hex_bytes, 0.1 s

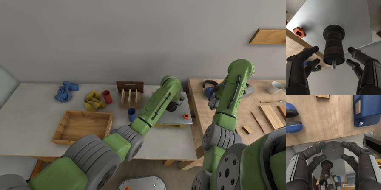R 397 619 399, 0 100 0, -17 0 -99, 37, tips 19 -26 146, 18 27 146, -18 27 146, -18 -27 146. L 189 681 480, 26 90 35, -80 0 60, 72, tips 18 44 147, 18 -44 147, -18 -44 147, -18 44 147. Base. Camera 788, 0 80 60, 100 0 0

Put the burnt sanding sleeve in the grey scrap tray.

800800800800800800D1C80080080080080080080080080080080080080B80180F8008008006EA800800800800800800800800800800800800800800800
